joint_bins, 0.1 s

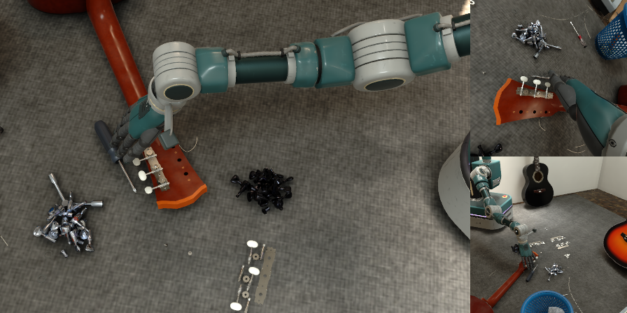R joints 41 33 8 43 14 -78 9, 558 -520 74, -33 22 -92, 72 -57 -40, 28, tips 55 104 74, 26 139 102, 4 154 102, -17 145 97, -40 123 85. Torso joints 9. Camera 823 -87 1004, -34 -33 -88, -80 60 8

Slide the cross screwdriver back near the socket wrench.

128 128 128 126 128 129 128 76 128 128 128 128 128 128 128 128 128 128 128 128 128 128 128 128
